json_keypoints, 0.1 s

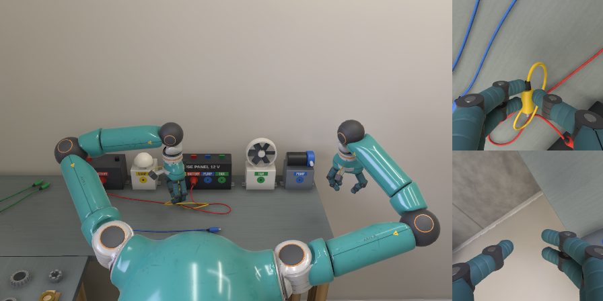R 471 -388 138, 28 -11 -95, 38 92 1, 32, tips 0 -25 145, 12 24 147, -12 24 146. L 405 147 81, 4 0 -100, 76 65 4, 7, tips 0 13 145, 12 -10 146, -12 -12 146. Base. Camera -678 -172 905, 86 12 -50, 15 -99 1
{"right": {"points": [437.1, -375.1, 252.1, 460.7, -412.4, 137.5, 480.6, -364.3, 137.8], "thumb": [0.0, -25.2, 145.4], "index": [11.5, 23.9, 146.5], "middle": [-11.5, 23.9, 146.3]}, "left": {"points": [400.1, 145.9, 200.4, 415.6, 155.3, 81.0, 395.1, 137.7, 80.0], "thumb": [0.0, 13.0, 144.6], "index": [11.5, -10.2, 146.3], "middle": [-11.5, -12.3, 146.1]}, "base": [0.0, 0.0, 0.000]}

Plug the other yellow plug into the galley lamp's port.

{"right": {"points": [437.3, -374.9, 252.1, 460.9, -412.3, 137.6, 480.8, -364.2, 137.8], "thumb": [0.0, -25.9, 145.8], "index": [11.5, 25.1, 146.8], "middle": [-11.5, 23.9, 146.1]}, "left": {"points": [413.8, 189.7, 199.4, 425.0, 199.9, 79.9, 414.9, 182.6, 79.1], "thumb": [0.0, -3.0, 136.6], "index": [11.5, 2.8, 140.3], "middle": [-11.5, 0.7, 141.1]}, "base": [0.1, 0.0, 0.000]}
